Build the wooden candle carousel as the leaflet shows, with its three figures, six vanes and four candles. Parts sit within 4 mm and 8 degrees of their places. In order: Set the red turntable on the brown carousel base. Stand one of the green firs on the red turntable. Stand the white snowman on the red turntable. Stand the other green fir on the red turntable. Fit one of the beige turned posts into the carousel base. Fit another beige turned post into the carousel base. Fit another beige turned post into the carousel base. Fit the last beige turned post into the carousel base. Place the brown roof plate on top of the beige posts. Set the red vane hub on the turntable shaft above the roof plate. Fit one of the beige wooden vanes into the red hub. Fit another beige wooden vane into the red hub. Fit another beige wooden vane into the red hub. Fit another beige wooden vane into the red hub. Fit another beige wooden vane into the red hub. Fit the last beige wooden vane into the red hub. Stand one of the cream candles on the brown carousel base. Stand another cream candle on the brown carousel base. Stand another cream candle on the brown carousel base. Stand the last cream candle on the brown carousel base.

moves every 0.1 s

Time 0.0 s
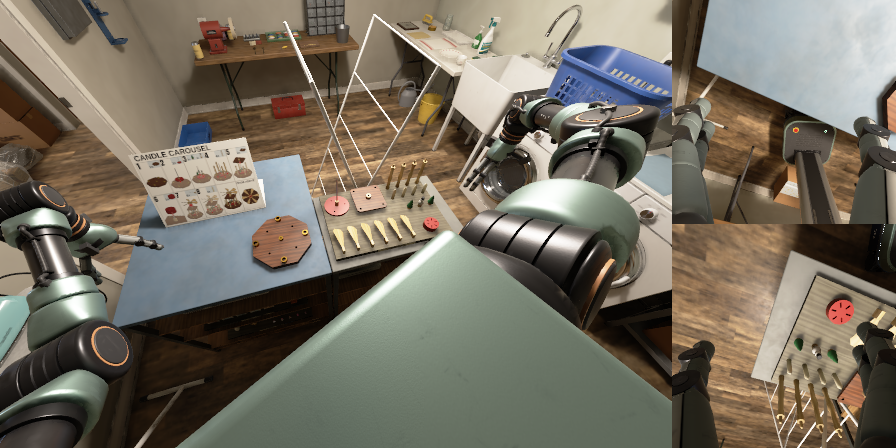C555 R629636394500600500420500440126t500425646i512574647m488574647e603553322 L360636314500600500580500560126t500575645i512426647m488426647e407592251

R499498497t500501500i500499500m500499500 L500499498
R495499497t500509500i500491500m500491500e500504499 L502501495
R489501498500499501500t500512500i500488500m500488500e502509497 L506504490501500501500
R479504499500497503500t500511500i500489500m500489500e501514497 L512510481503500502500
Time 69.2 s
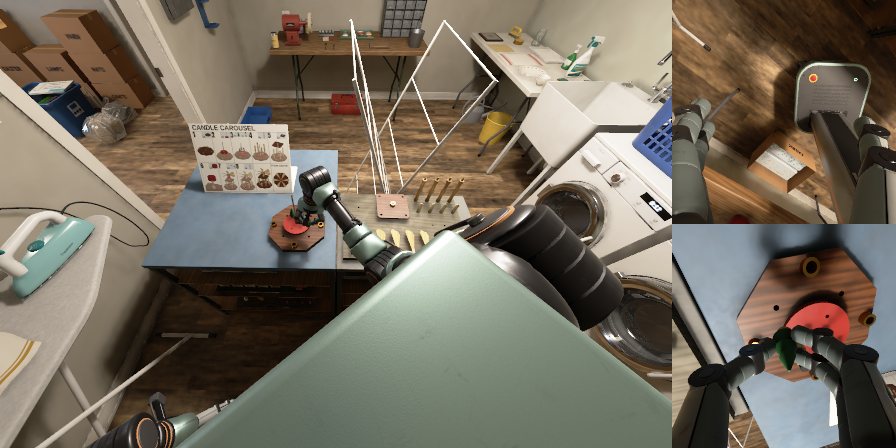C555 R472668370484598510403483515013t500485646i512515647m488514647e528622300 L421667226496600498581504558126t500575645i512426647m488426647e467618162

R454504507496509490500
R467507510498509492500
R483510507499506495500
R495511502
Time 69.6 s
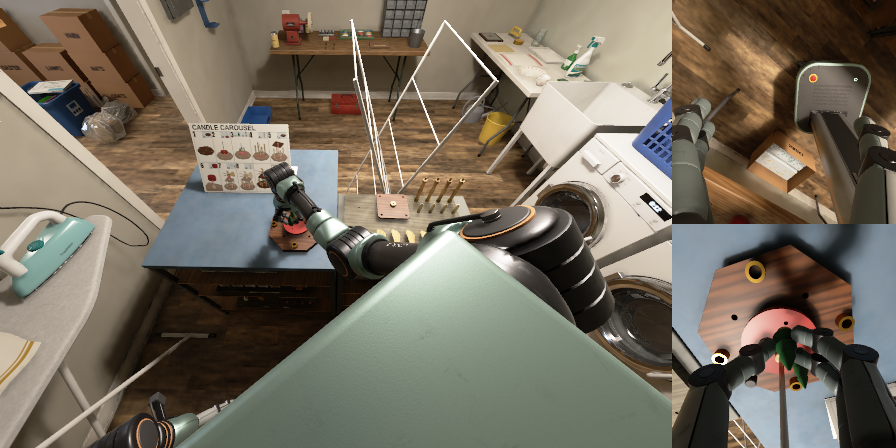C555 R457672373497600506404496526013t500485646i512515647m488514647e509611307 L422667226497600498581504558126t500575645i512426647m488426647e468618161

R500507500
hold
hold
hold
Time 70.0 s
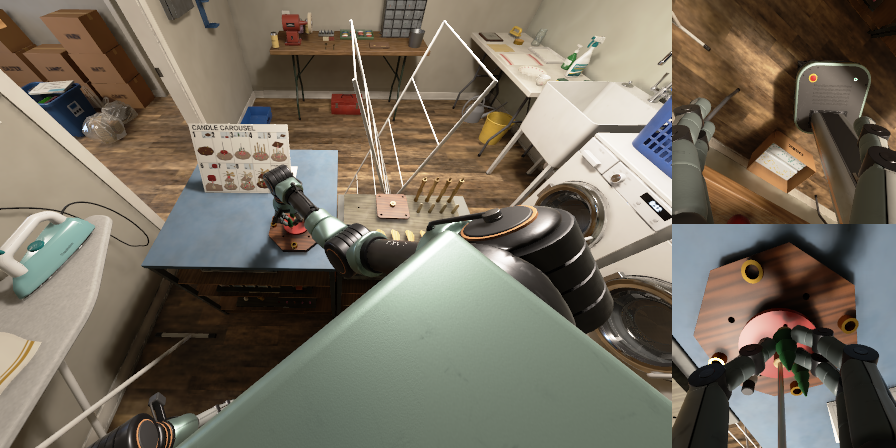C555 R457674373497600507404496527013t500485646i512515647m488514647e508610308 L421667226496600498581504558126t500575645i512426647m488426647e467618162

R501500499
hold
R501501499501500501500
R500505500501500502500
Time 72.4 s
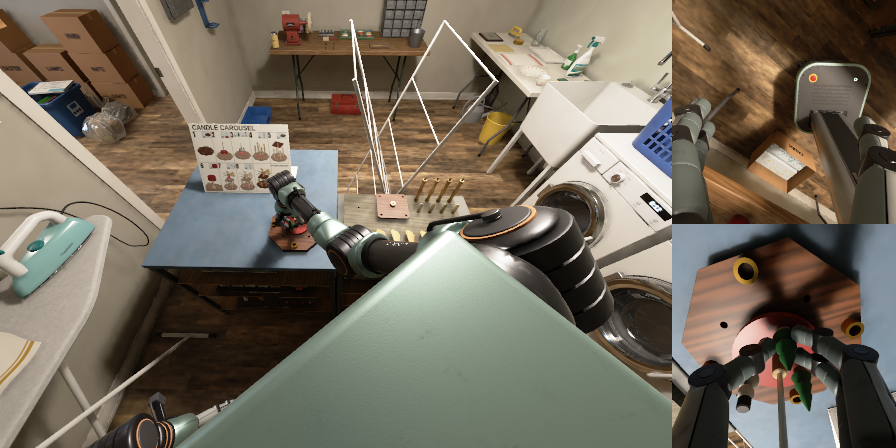C555 R457678374495600508404493527013t500485646i512515647m488514647e509611307 L421667226496600498581504558126t500575645i512426647m488426647e467618161

hold
R501501499
R501503499501500499500
hold
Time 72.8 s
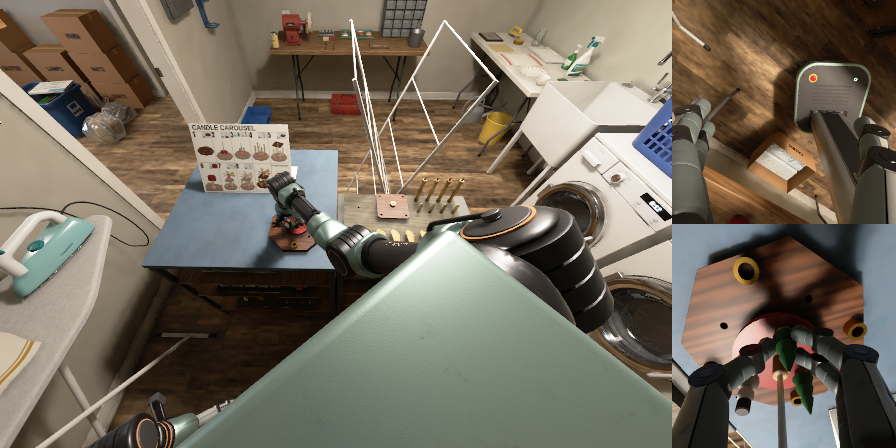C555 R457679373496600508404494526013t500485646i512515647m488514647e509611307 L421667226496600498581504558126t500575645i512426647m488426647e467618161

hold
hold
Rm500496499
Rt500503499i500497499m500498500
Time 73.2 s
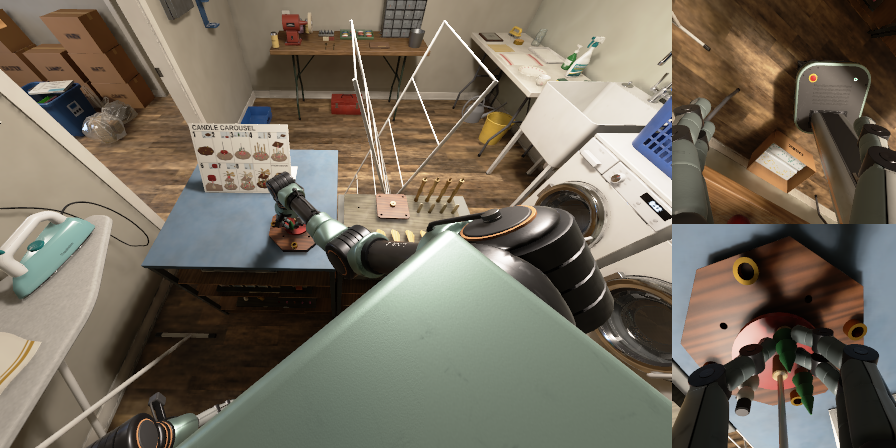C555 R457679373496600509404494527013t500485646i512515647m488514647e509611307 L421667226496600498581504558126t500575645i512426647m488426647e467618162

Rt500499500i500501500m500501500
Rt500498500i500502500m500502500
Rt500497500i500503500m500503500
Rt500496500i500504500m500504500
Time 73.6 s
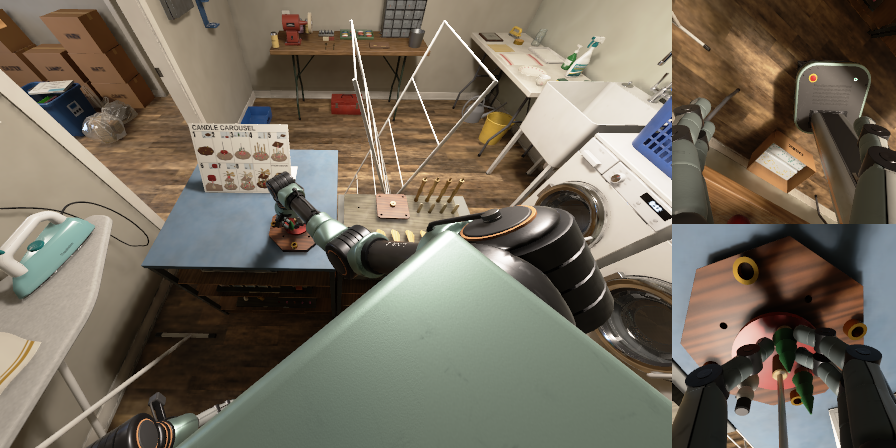C555 R457679374496600509404494526018t500482646i512517647m488517647e509611307 L421667226496600498581504558126t500575645i512426647m488426647e467618161

Rt500494500i500506500m500506500
Ri500504500
hold
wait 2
R501498499
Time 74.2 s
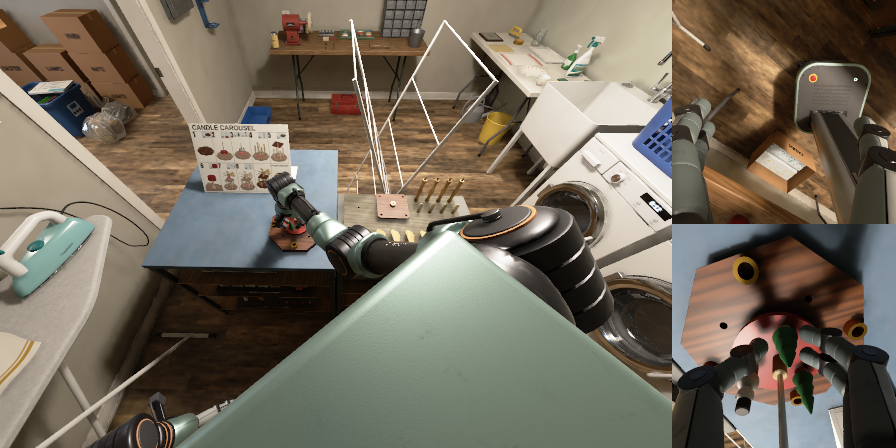C555 R457679373496600509404494527028t500476646i512522647m488522647e509611307 L421667226496600498581504558126t500575645i512426647m488426647e467618161

R501495499
R501489499
R502484498
R502480497
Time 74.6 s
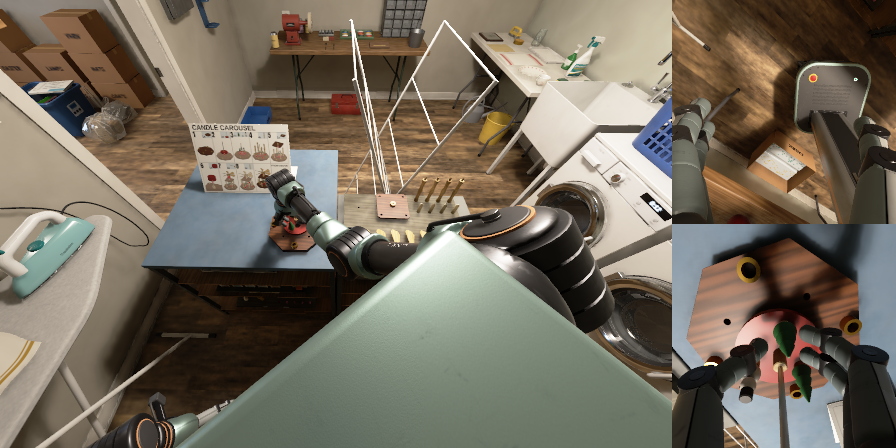C555 R457676373496600509404494527029t500476646i512522647m488522647e510612306 L421667226496600498581504558126t500575645i512426647m488426647e467618161

R503478497
R505480496500498500500
R507485494500495499500
R511489492500493499500
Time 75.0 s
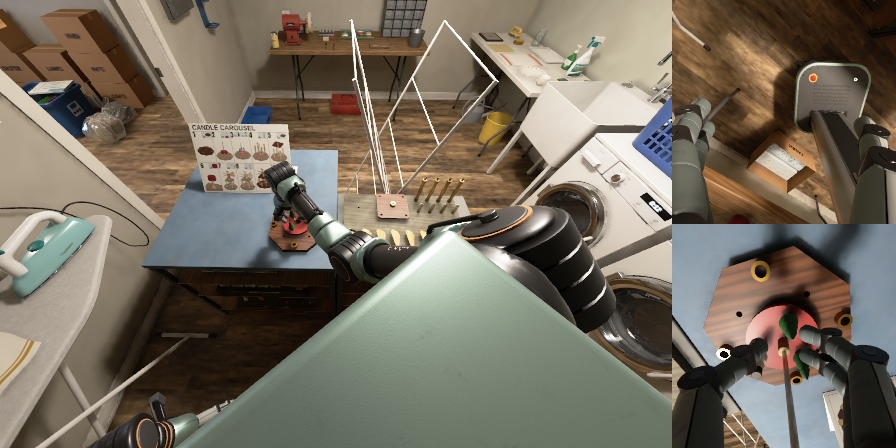C555 R459668372496600509403494523029t500476646i512522647m488522647e511614304 L421667226497600498581504558126t500575645i512426647m488426647e467618161

R515491490500491499500
R522492490500491498500
R528492491499493498500
R534493495498496498500
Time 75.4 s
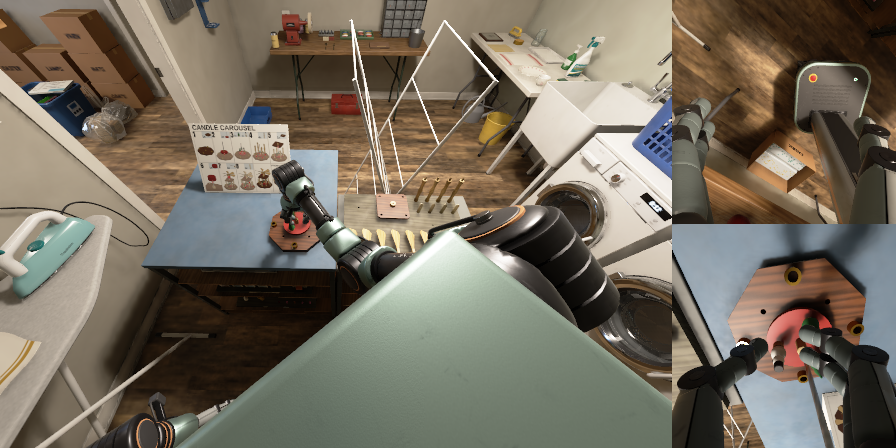C555 R467664368497600508401496511029t500476646i512522647m488522647e517618301 L421667226497600498581504558126t500575645i512426647m488426647e467618162

R539493500498499497500
R544492507497503496500
R549492513497507496500
R550492517497510496500
